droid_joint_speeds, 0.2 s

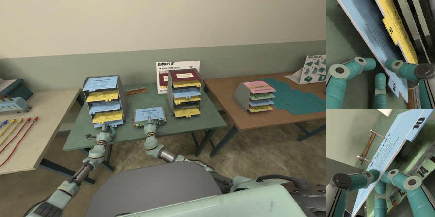R joints 19 0 -51 74 -46 -58 -81, 600 7 70, 97 -1 -22, -22 0 -97, 0, tips 0 -10 145, 5 3 146, -5 3 145. L joints 12 31 -33 77 -53 -23 -75, 609 317 32, 97 0 -26, 26 0 97, 18, tips 0 17 146, 15 -8 147, -15 -8 147. Torso joints 483. Base. Head -9 47. Camera 104 -11 719, 67 -11 -73, -16 -99 0

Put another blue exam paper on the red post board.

[-0.01, -0.01, 0.05, 0.08, 0.25, -0.05, -0.22, 0.72, 0.000, 0.000, 0.000, 0.000, 0.000, 0.000, 0.000, 0.000, 0.000, 0.06, -0.05, 0.02, -0.12, -0.12, 0.08, 0.05, 0.88, 0.000, 0.000, 0.000, 0.000, 0.000, 0.000, 0.000, 0.000, 0.000, 0.000, 0.000, 0.000, 0.00, 0.00, 0.00]
